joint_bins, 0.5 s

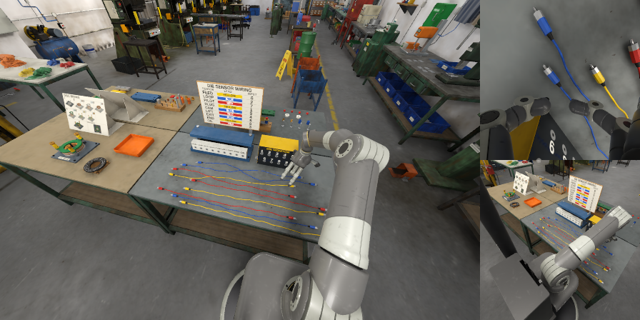R joints 11 62 21 71 -40 60 -152, 739 8 64, 0 0 -100, -86 50 0, 26, tips 0 -26 157, 30 125 157, 0 24 160, -30 125 157. Torso joints 841. Base. Camera 16 179 889, 64 19 -74, 29 -96 0

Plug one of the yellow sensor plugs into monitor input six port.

127 145 123 122 132 115 146 45 128 128 128 128 128 128 128 128 128 128 128 128 128 128 128 128
